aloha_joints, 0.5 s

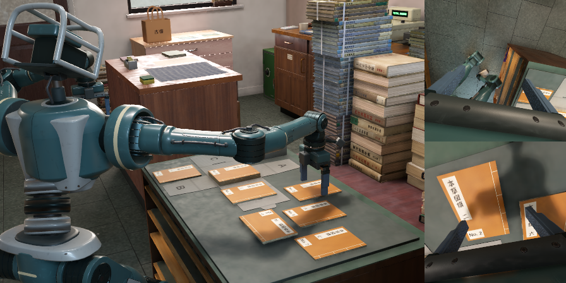R joints 64 84 -65 64 -92 88 27, 373 -659 51, 0 0 -100, -74 -68 0, 110. L joints 108 44 -82 115 111 -102 -63, 370 154 225, 0 0 -100, 67 -74 0, 110. Torso joints 251. Base. Camera -1055 -912 726, 87 36 -34, 37 -93 -5
[1.891, 0.765, -1.439, 2.011, 1.940, -1.786, -1.105, 1.00, 1.117, 1.464, -1.137, 1.116, -1.606, 1.534, 0.470, 1.00, 0.251, 0.000, 0.000, 0.000]

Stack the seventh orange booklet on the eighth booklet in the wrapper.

[1.891, 0.765, -1.439, 2.012, 1.940, -1.786, -1.105, 1.00, 1.050, 1.802, -1.305, 1.277, -1.389, 1.376, 0.301, 1.00, 0.251, 0.000, 0.000, 0.000]
